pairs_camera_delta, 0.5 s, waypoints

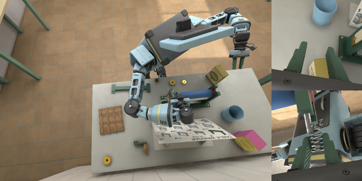R 250 12 868, -8 -57 82, -99 11 -2, 22. L 726 -164 954, 9 95 31, -99 11 -3, 36. Base. Camera 1962, -2 -37 -93

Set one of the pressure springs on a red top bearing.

R: position x=+2 y=+6 z=+12 rotation rx=-0.1 ry=-0.1 rz=-0.4 grip=-3 | L: position x=-1 y=+0 z=-1 | base forward=+0 left=+0 turn_left=+0.0
